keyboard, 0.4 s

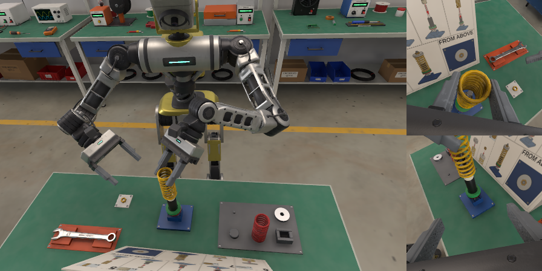R -264 554 468, 71 60 -37, -46 0 -89, 95. L -129 511 401, -53 67 -52, -70 0 71, 42. Base. Camera 740, -3 67 74, 100 5 0

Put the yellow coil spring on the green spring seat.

L> f43 x10
